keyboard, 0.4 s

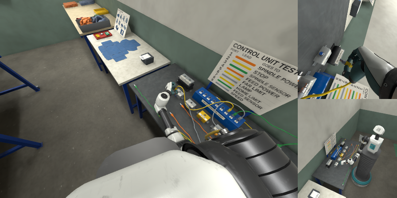R 222 597 510, 90 33 30, -32 0 95, 3, tips 19 33 106, 18 58 107, 6 45 62, -10 44 56, -22 42 51. Base. Head -18 55. Camera 730, 0 82 57, 100 0 0

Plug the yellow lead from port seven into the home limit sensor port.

> r1 s2 x3 B 26 -1 0.0
